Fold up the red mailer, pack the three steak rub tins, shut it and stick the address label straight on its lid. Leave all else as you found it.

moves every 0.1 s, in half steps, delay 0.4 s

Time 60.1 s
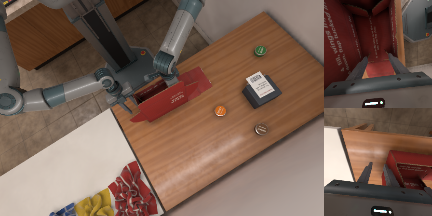C572 R426723312523593473587492548043e337633301 L477712336499600500454499589079e511616408

R459482478536492474500
R453474474537492476500
R444462468531492485500e417446491
R439454465526492493500e434440491
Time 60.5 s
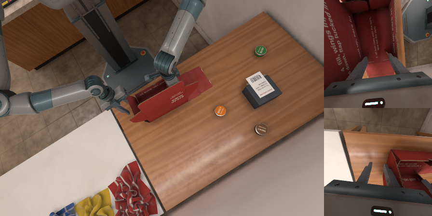C572 R423722311535593486585474546044e324632300 L477712335499600500454499589079e511616409

R438448464520492499500e443440492
R440450468518492502500
R455464478
R474480488
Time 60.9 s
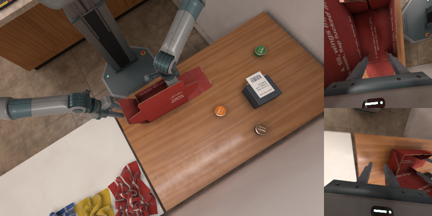C572 R415717307546589506579456543044e307627299 L477712335499600500454499589079e511616409

R492492497
hold
hold
hold
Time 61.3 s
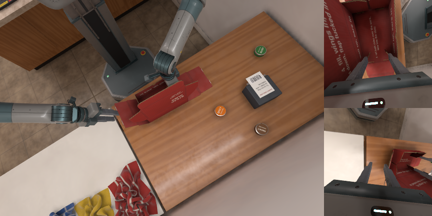C572 R406710302545588515577453542044e298618298 L477712335499600500454499589079e511616408

hold
hold
R502500504
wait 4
R516484508500500500520 L499516502
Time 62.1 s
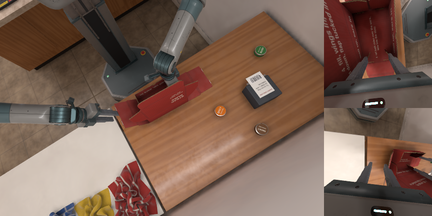C572 R405710301545588516578453542044e297617298 L477712335499600501454499589079e511616408

R530468517 L500516500
R547458526499500502500
R554460531
R562466533497502501500
R564472534
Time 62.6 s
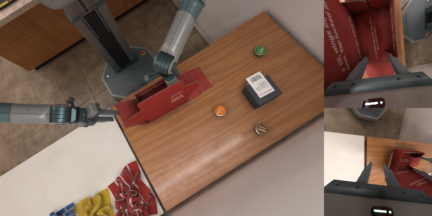C572 R406709302545588516578453542044e297617298 L477712335499600501454499589079e511616408

R565480535497502498500
R565488535497502498500
R567498536497502498500e560510496
R563506536497502498500e563512498
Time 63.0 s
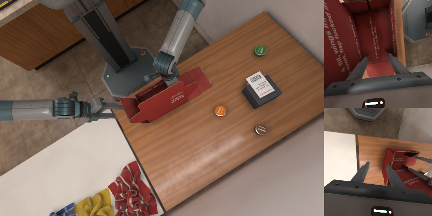C572 R412704306545588515578453542064e303615296 L477712335499600500454499589079e511616408

R545508527497502498500
hold
hold
hold
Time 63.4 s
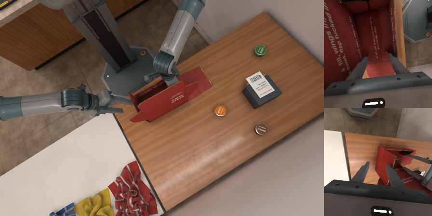C572 R424700312546588513578453542064e313616295 L477712335499600500454500589079e511616408

hold
R521514511498500499500 L498516503501500503504
R539528521
R550544526495502497500
